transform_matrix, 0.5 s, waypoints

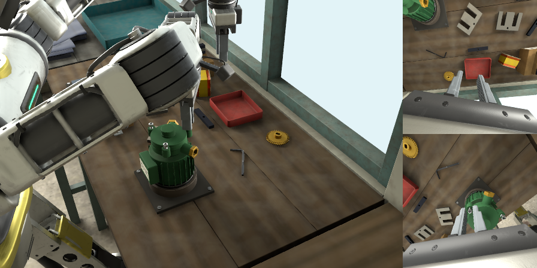R 369 123 162, 0 0 -100, -25 -97 0, 15. L 474 322 216, 0 0 -100, 0 100 0, 34. Base. Camera 326 -605 679, 8 79 -60, 99 -12 -3
right matrix: 0.968 -0.250 -0.001 0.369 -0.250 -0.968 0.003 0.123 -0.002 -0.002 -1.000 0.162; gripper: 0.015
left matrix: -1.000 -0.004 -0.003 0.474 -0.004 1.000 -0.002 0.322 0.003 -0.002 -1.000 0.216; gripper: 0.034
base: 0.000 0.000 0.000

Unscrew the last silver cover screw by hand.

right matrix: 0.868 0.497 -0.002 0.368 0.497 -0.868 0.000 0.124 -0.001 -0.001 -1.000 0.160; gripper: 0.000
left matrix: -1.000 0.006 -0.001 0.474 0.006 1.000 -0.009 0.321 0.001 -0.009 -1.000 0.216
base: 0.001 0.000 0.000
